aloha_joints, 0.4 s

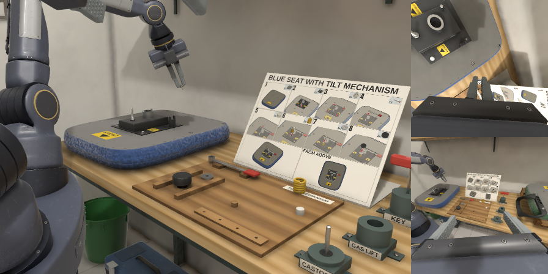R joints 28 -22 -22 100 44 95 79, 283 -345 416, 62 67 -41, 75 -66 5, 110. L joints 53 6 39 97 -30 52 82, 462 414 237, 37 13 -92, 93 -7 37, 8. Torso joints 427. Base. Camera 248 -724 391, 24 93 -28, 97 -25 0
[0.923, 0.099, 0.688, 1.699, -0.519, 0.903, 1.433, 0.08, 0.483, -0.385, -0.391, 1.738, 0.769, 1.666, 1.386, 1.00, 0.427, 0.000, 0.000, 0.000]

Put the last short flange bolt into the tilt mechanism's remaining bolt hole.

[0.757, 0.166, 0.525, 1.727, -0.573, 0.828, 1.490, 0.00, 0.483, -0.384, -0.392, 1.740, 0.769, 1.665, 1.384, 1.00, 0.428, 0.000, 0.000, 0.000]
